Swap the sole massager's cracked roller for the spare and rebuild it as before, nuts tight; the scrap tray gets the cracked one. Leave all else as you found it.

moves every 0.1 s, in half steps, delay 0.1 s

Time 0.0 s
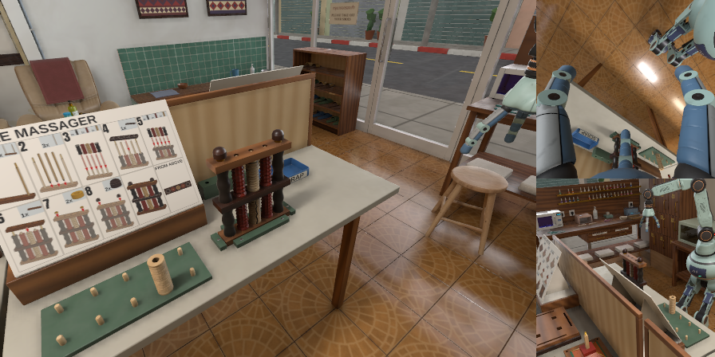C532 R627564386500600501438501421142t500418647i571541647m429541647e621487300

hold
R500494500
R500480500e502482500
R500464500e502464500
R498454502e502456500
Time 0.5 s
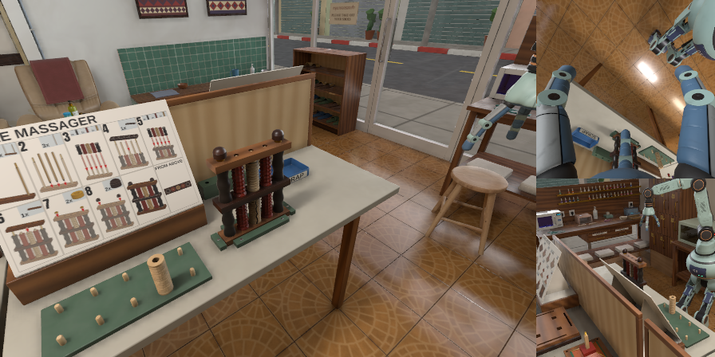C532 R628560386500600501438501421142t500418647i571541647m429541647e621486300

R498448502e502456500
R500450500e502456500
R500458500e502456500
R500466500e502456502
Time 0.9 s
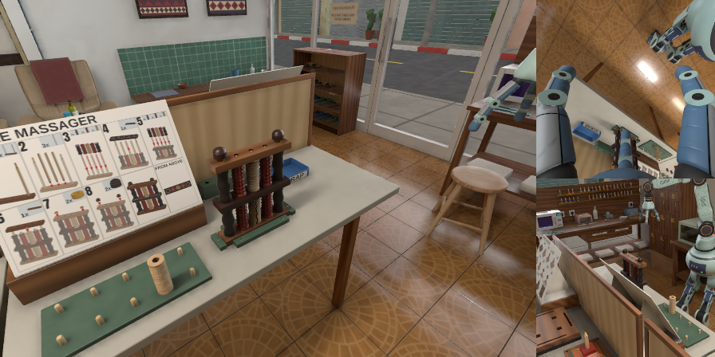C532 R627550386500600501438501422142t500418647i571541647m429541647e621476300

R500480500e502460502
hold
hold
hold
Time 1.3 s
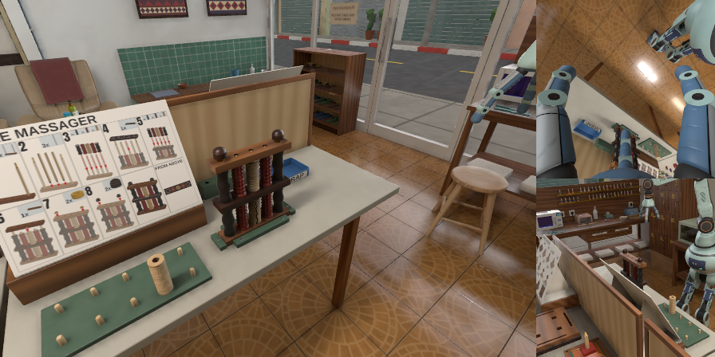C532 R627547386500600501438501421142t500418647i571541647m429541647e621468301

hold
R500498500
B502501499
B510505494
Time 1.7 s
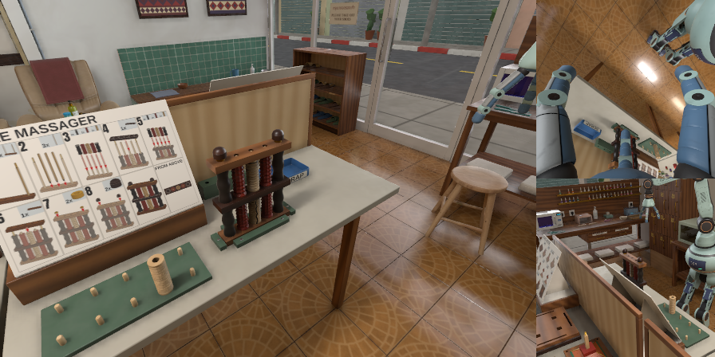C532 R627546386500600501438501422142t500418647i571541647m429541647e621469300

B521511486
B533518478
B542522472
B550526467
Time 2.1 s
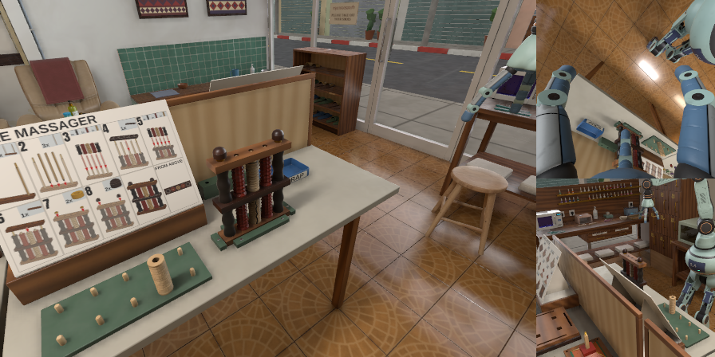C532 R619546388500600501433501425142t500418647i571541647m429541647e608469303

B555528464
B556529463
B555528463
B551526466
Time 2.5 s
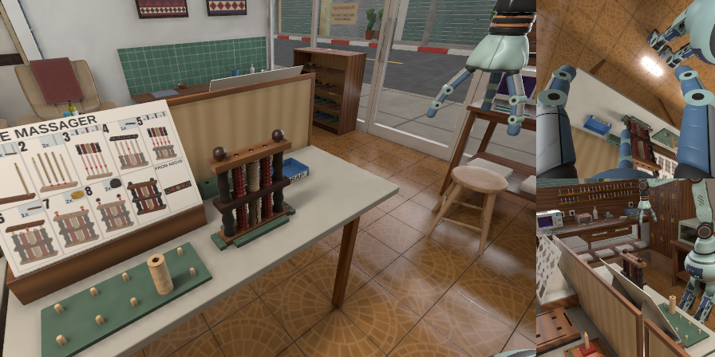C532 R604546394500600501426501433142t500418647i571541647m429541647e584469311

B545523470
B537519475
B527514482
B515508489
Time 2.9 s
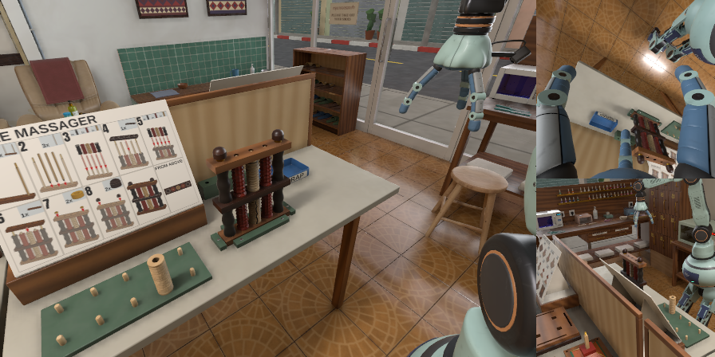C532 R594546399500600501421501439142t500418647i571541647m429541647e570469317

hold
hold
hold
hold
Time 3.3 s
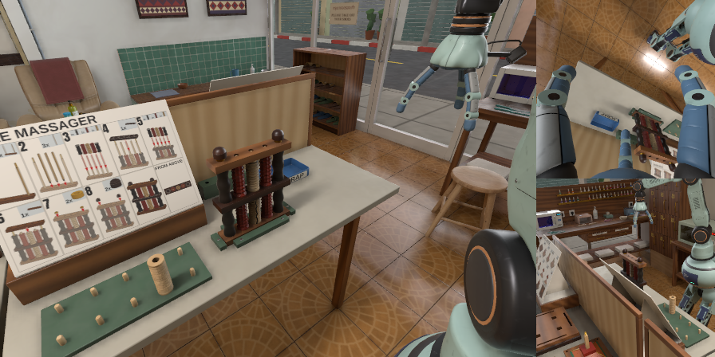C532 R594546399500600501420501440142t500418647i571541647m429541647e567469318

hold
hold
hold
hold
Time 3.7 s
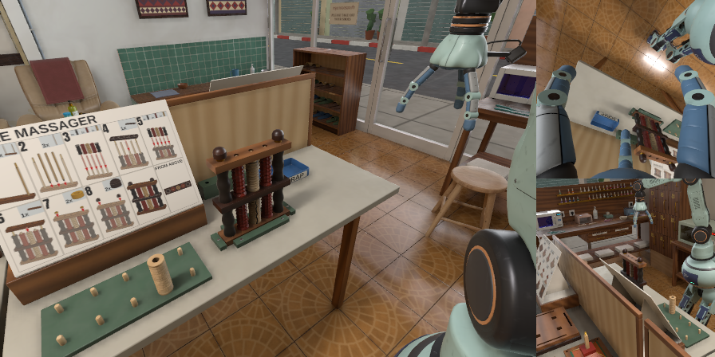C532 R594546399500600501420501440142t500418647i571541647m429541647e567469318

hold
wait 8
B493500500
B483500500
B476500500
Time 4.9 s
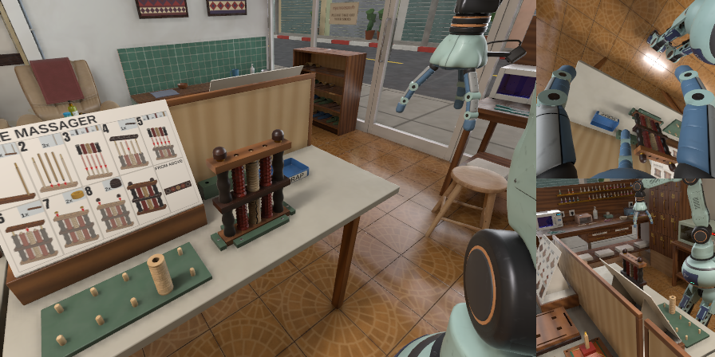C532 R594546399501600501420501440142t500418647i571541647m429541647e567469317

B480500500
hold
hold
hold
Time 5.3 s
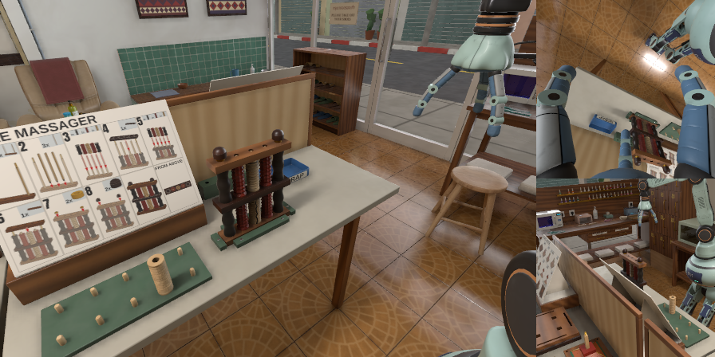C532 R600546391500600501420501440142t500418647i571541647m429541647e572469311

hold
hold
hold
hold
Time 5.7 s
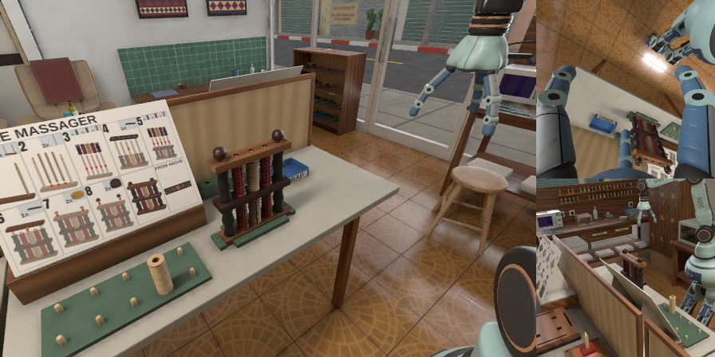C532 R599546393500600501420501440142t500418647i571541647m429541647e571469312

R472500500500518500500t500504500i496498500m504498500
R441498499500538500500t500512500i490494500m510494500
R409496498500556500500i490494500m510494500
R389496499500570500500t500510499i491495499m509495499
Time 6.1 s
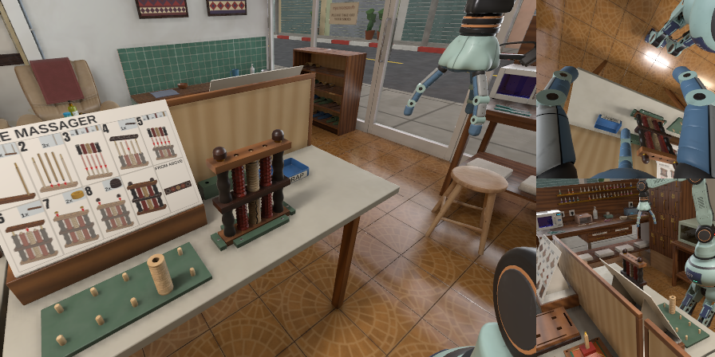C532 R593546393500600501413501451137t500423647i566538647m434538647e570468310

R383496499500578500500t500506500i491495500m509495500
R378496498500584500500t500505500i490495500m510495500
R376496498500588502500t500505500i490494500m510494500
R376498498500592502500t500507500i490494500m510494500
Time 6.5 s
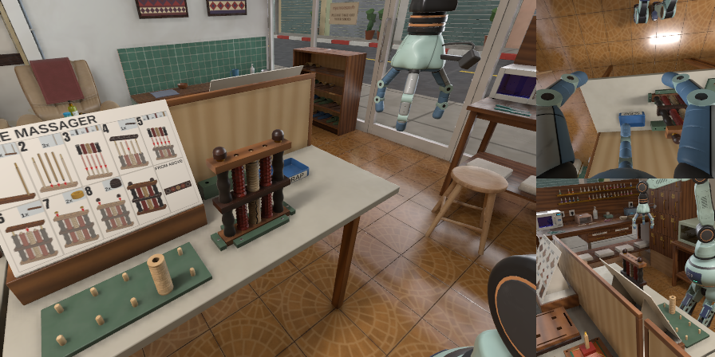C532 R568545392502600501400502506111t500434647i554531647m446531647e567468307

R378498498500594502500t500508500i490494500m510494500
R379498500500598502500t500508500i490494499m510494499
R379500500500602502500t500508500i490494495m510494495
R383502499500602502500t500509500i490494491m510494491
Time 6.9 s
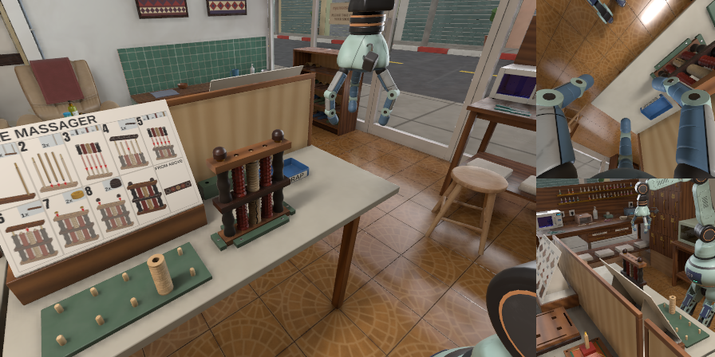C532 R542544392502600501428501569086t500443647i542524647m458524647e565469310

R391502498500602502500t500509500i488493487m512493487
R397502499502604502500t500511495i490494490m510494490
R403504498502604502500t500512491i497498495m503498495
R403504498500602502500t500512489i497499499m503499499
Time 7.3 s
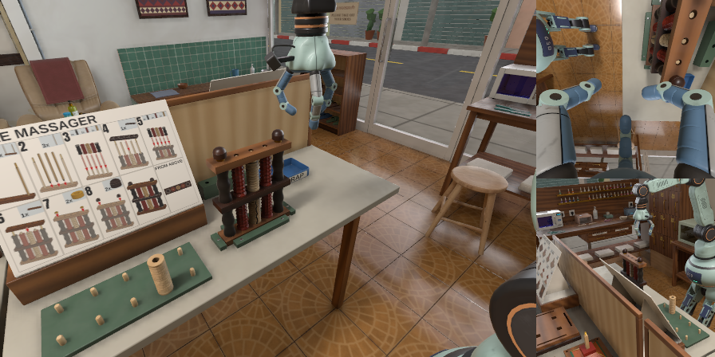C532 R518545392502600500498500600056t500455646i527516634m473516634e558471317

R399506499500598502500t500513491i497499500m503499500
R391508500502596502500t500509496i499499500m501499500
R391510500502596502500t500505500i490494494m510494494
R397514499502600502500t500494503i499499500m501499500
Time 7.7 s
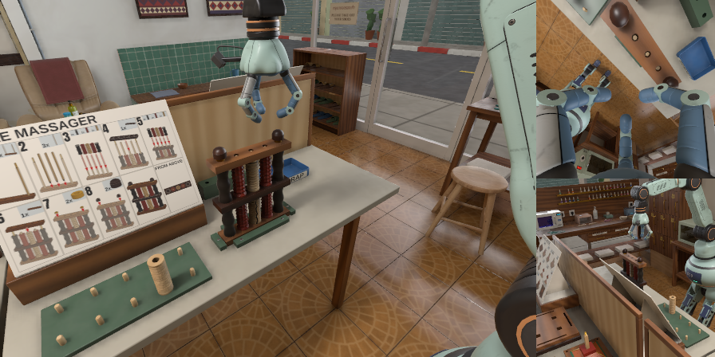C532 R493546391501600500573499569040t500472634i524514633m476514633e545479326

R415518499500602502500t500498498
R431520500500604502500t500501497
R456520501502598500500t500504497
R472522500502590500500
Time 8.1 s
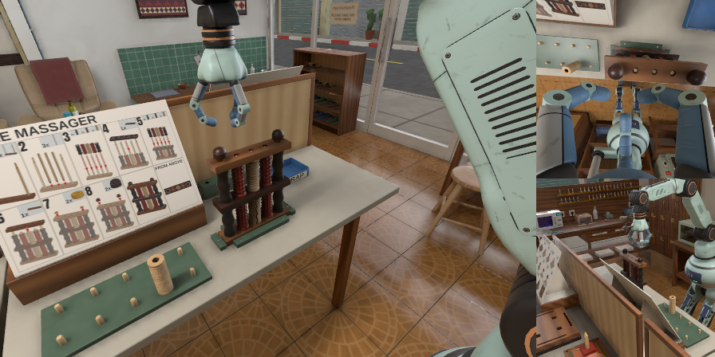C532 R477549391500600500600500509039t500470634i523513632m477513632e537484330

R488526500500564502500t500502500
R496530501500536502500t500501500
R500520500500516500500
hold
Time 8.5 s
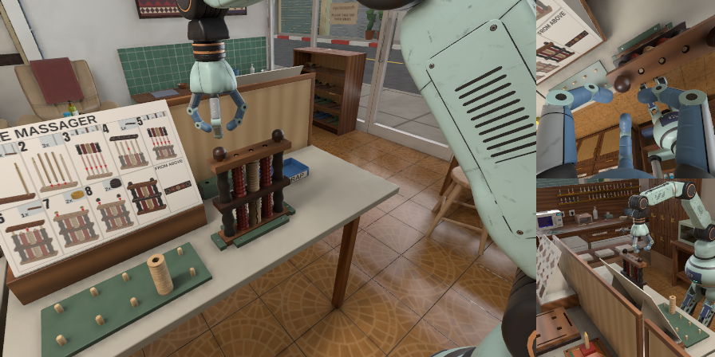C532 R473555391500600500592500460037t500473633i523513633m477513633e535486331

hold
hold
hold
R496522503
R492544503502498500500
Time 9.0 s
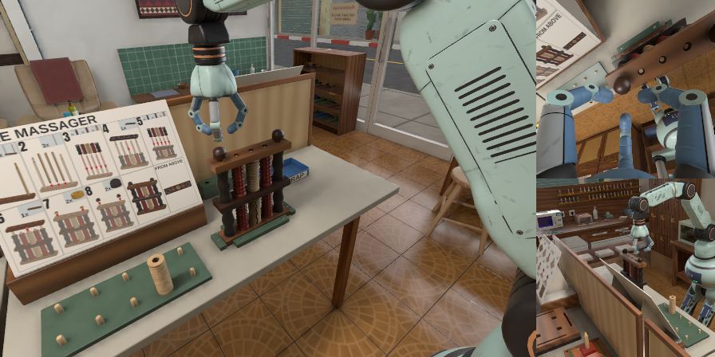C532 R473557391500600500591500459038t500473633i523513633m477513633e534487332

R494548501
R496538501
R498532500
R498526500
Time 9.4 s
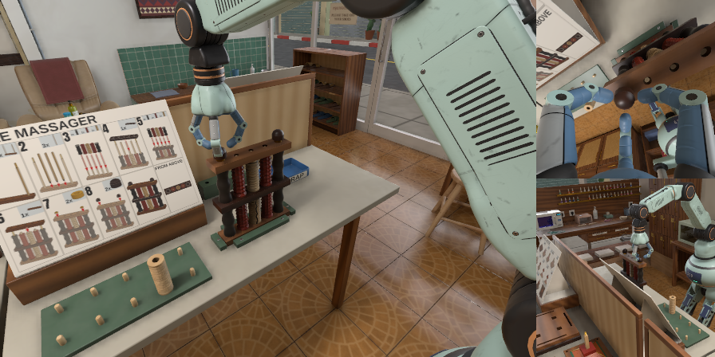C532 R472566392500600500592500460038t500473633i523513633m477513633e533488333

R500514500
hold
hold
Rt500505500i495498500m505498500
hold
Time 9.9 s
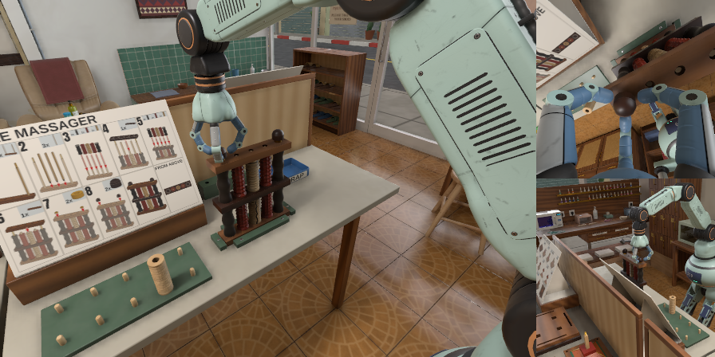C532 R472568392500600500592500460038t500473633i523513633m477513633e533488333

R500502500t500505500i495497500m505497500
Rt500503500i496498500m504498500
R500500500t500502498i496497497m505497497
Rt500509494i486492490m514492490
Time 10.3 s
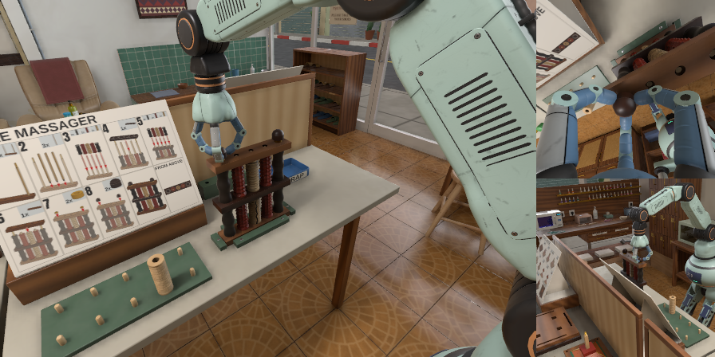C532 R472568392500600500592500460027t500478633i518511633m481511633e533488333

Rt500516489i478487481m522487481
Rt500517488i477487480m523486479
Ri478487481m523486480
Rt500516489i479487482m522486481
Rt500515490i480487483m521487482
Rt500514490i481488484m521487483
Rt500513491i481489485m520488484
Ri482489486m519488485
hold
Rt500512492i483489487m518488486
R500496500
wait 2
R500496500500452500500
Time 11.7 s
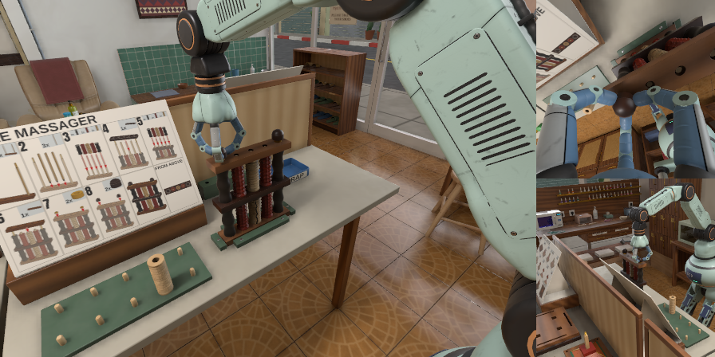C532 R472568392500600500592500460025t500478632i517510632m482510632e533488333

R498496500500402500500i484490488m517489486
R498496500500384500500
R498496500498386500500
R498496498498384500500
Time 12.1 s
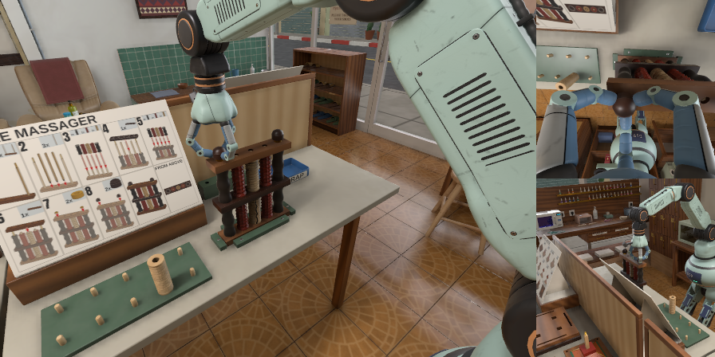C532 R471568392500600501597500526025t500478632i517510632m482510632e533489333

R498496498500384500500
R498496498500384500500
R498496498498386500500
R500496498498386500500
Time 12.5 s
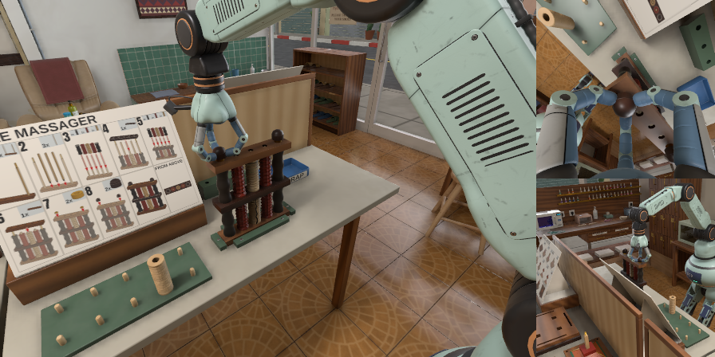C532 R471568392500600500532500595025t500478632i517510632m482510632e532489333

R500496498500386500500
R499496496500384500500
R500496498498382500500t500512493i485490489m517489487
R500496498498384500500
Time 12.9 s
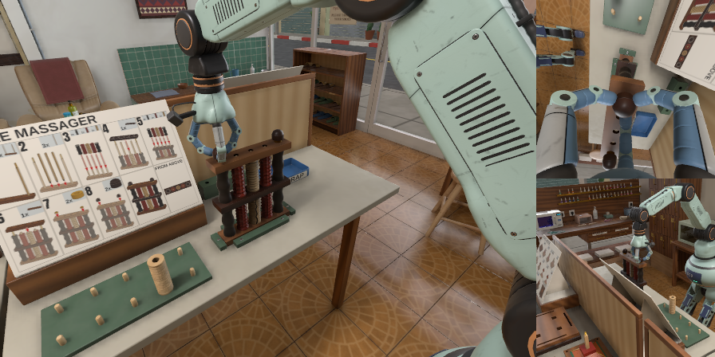C532 R471568392500600500449500586025t500478632i517510632m482510632e532489333

R500496498500384500500
R502496498500384500500
R502496498500384500500
R502496498498384500500t500511493i486491490m516490488
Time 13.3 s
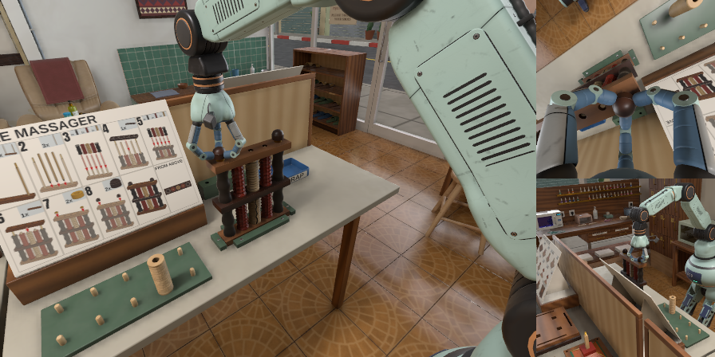C532 R471568391500600501401500517025t500478632i517510632m482510632e532488332

R502498498498384500500
R502498500500386500500
R502496500500386500500m515490488
R502498500500382500500
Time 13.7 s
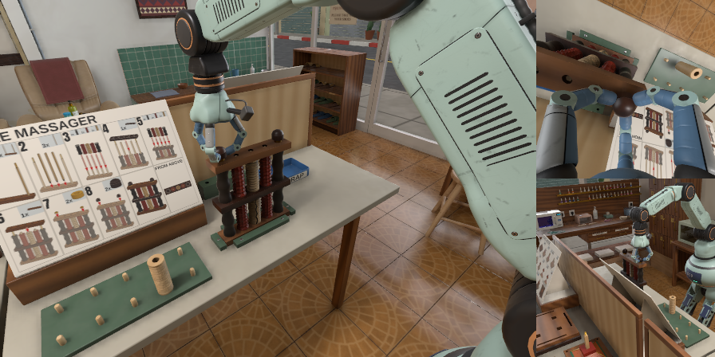C532 R471568391500600501423500436025t500478632i517510632m482510632e533488332

R502498502498384500500i487491490
R502498500498386500500
R502498502500384500500t500508495i490493493m512492491
R502498502500386500500t500503499i496497498m504497498
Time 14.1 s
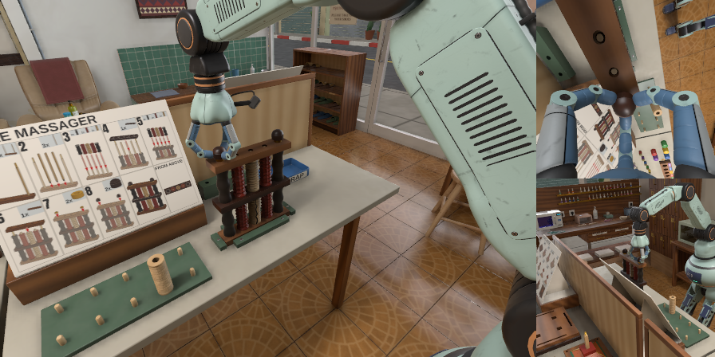C532 R471568391500600500499500400025t500478632i517510632m482510632e533488332

R502498502500398500500t500499500i501500500m499500500
R500498500500478500500t500497500i503502500m497502500
R500498498500564500500t500495500i504502500m496503500
R500500498500606500500
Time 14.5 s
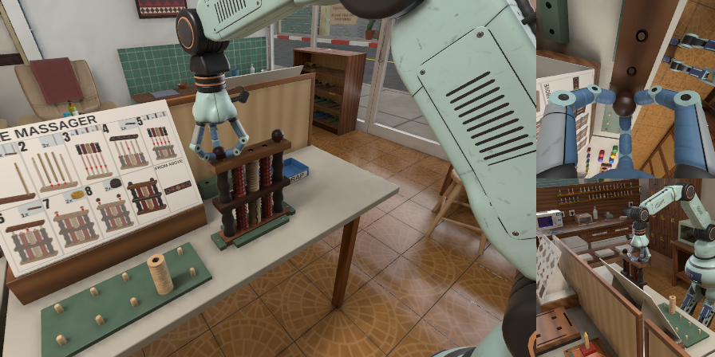C532 R471567391500600501527501404030t500476632i519511632m480511633e533488332

R500500500500612500500t500498500
R498500500500612500500i502501500
R498500498500612500500i502501500
R498500498500612500500t500501500
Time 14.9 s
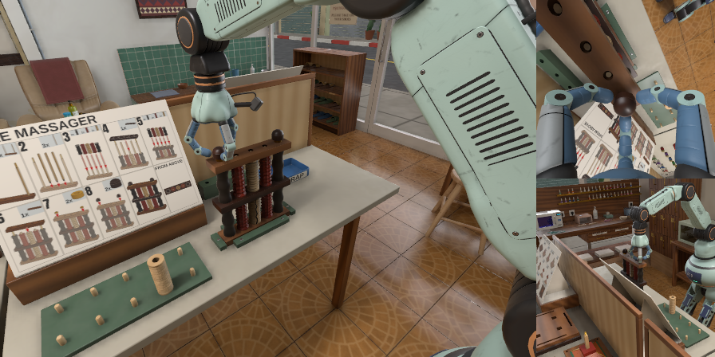C532 R471567391500600500447500415036t500473632i522512632m477513633e533488332

R498500500500612500500
R498500500500612500500
R498500500500612500500
R498500502500610500500
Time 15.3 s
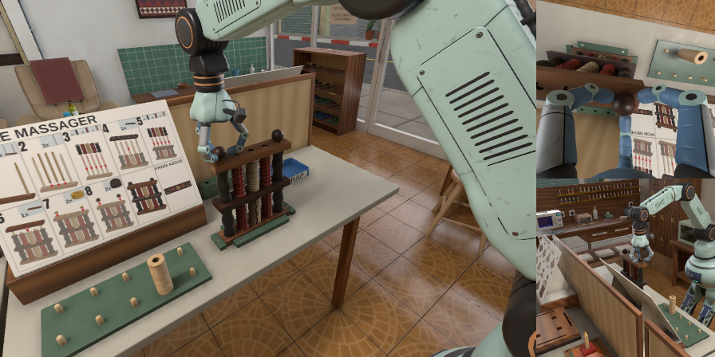C532 R471567391500600500401500483036t500474633i523513633m477513633e533488332

R500500502500614498500
R500500502500614498500
R500500500500612500500
R500500500502610500500
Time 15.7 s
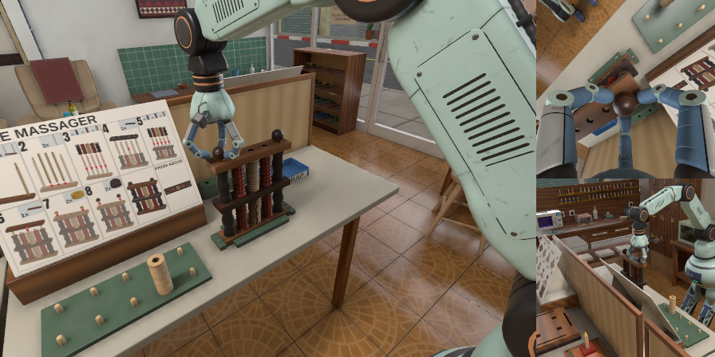C532 R471567391500600500429500571036t500474633i523513633m477513633e532489333

R500500502502612500500
R500500502500612500500
R500500502500612500500
R500500502500612500500
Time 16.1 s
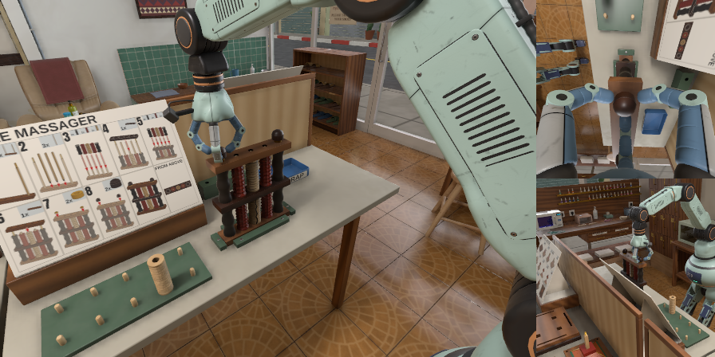C532 R471567392500600500496500600036t500474633i523513633m477513633e532489333

R502500500502612500500
R502500500502612500500
R502500500500612500500
R502500500500612500500
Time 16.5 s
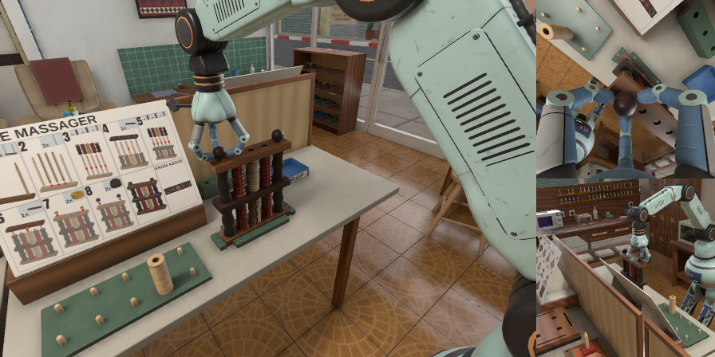C532 R471567392500600500571500570036t500474633i523513633m477513633e532489333

R502500500502612500500t500505500i496498500m505498500
R500500500502612500500
R500500500500608500500i496498500m505497500
R502500500500588500500t500499500i499500500m501499500
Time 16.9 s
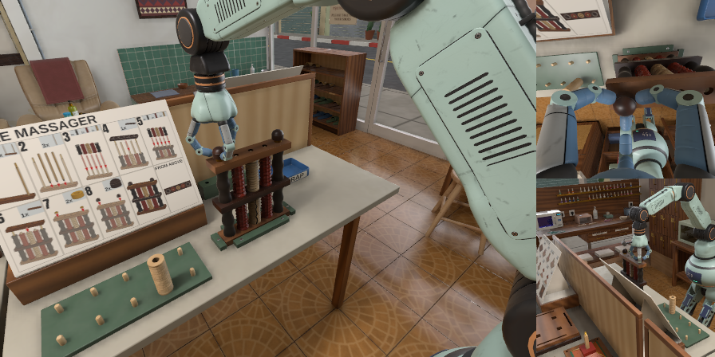C532 R471567392500600500600500493030t500477633i520512633m481512633e533488333

R502500500500554500500t500506496i491495494m509494493
R500500500500486500500t500514491i482490486m518489485
R498498502500420500500t500516489i481488484m520488483
R498498502500388500500t500512493i486491490m516490488
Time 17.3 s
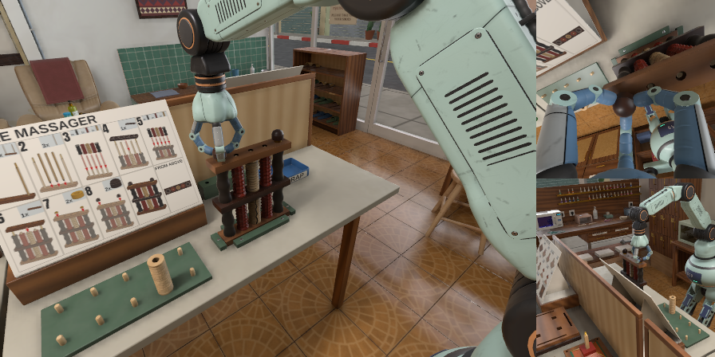C532 R471568392500600500598500478025t500478632i517511631m483511632e533488333

R498498500500382500500t500514492i484489488m518488486
R498498500500382500500t500516490i481488485m520487483
R498498500500384500500t500518488i479487483m522486481
R498498498500384500500t500517488i480487483
